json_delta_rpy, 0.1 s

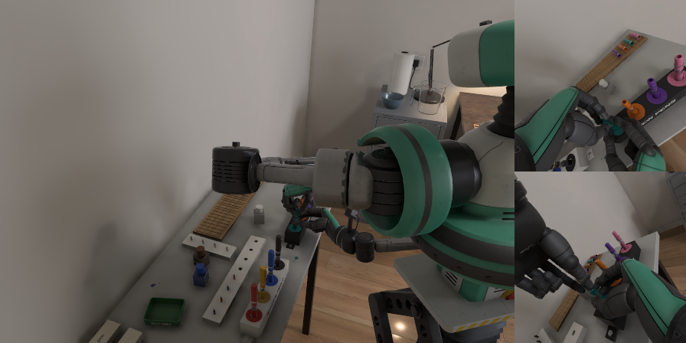R 409 233 73, 44 87 -21, 89 -45 1, 7, tips 14 35 124, 24 57 125, 7 57 126, -10 43 56, -22 42 51. L 409 236 111, -2 0 -100, -66 -75 1, 4, tips 16 -37 124, 24 -57 125, 6 -55 125, -10 -40 65, -21 -39 59. Base. Camera -469 573 840, 82 -20 -54, -24 -97 0

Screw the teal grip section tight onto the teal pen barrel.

{"right": {"grip": 0.00}, "left": {"position": {"x": -0.3, "y": 0.8, "z": 0.3}, "rotation": {"roll": 0.0, "pitch": 0.1, "yaw": -12.3}, "grip": 0.00, "ring": {"ring_x": 0.0, "ring_y": 0.0, "ring_z": -1.1}, "little": {"little_x": 0.5, "little_y": 0.0, "little_z": -1.1}}}
